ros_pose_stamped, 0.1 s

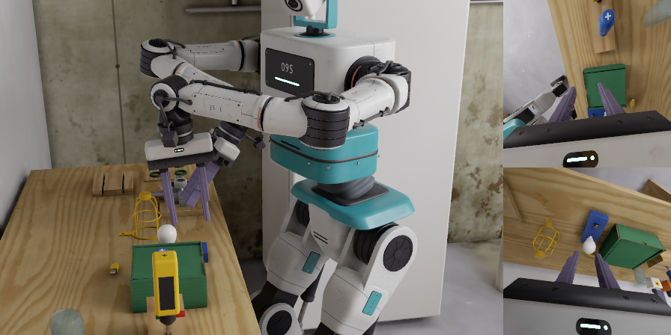R 395 -48 152, 55 -14 -82, 26 96 1, 40. L 491 157 200, -10 4 -99, 91 -40 -10, 55. Base. Camera 1025 1291 744, -49 -81 -33, -86 52 -1
right_pose: {position: {x: 0.3955, y: -0.0476, z: 0.1522}, orientation: {x: 0.129, y: 0.945, z: -0.034, w: 0.297}}
right_gripper: {position: 0.0400}
left_pose: {position: {x: 0.4911, y: 0.1569, z: 0.2005}, orientation: {x: -0.835, y: -0.547, z: 0.030, w: 0.043}}
left_gripper: {position: 0.0547}
base: {forward: 0.0000, left: 0.0000, turn_left: 0.000}

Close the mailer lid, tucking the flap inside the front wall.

finished: true
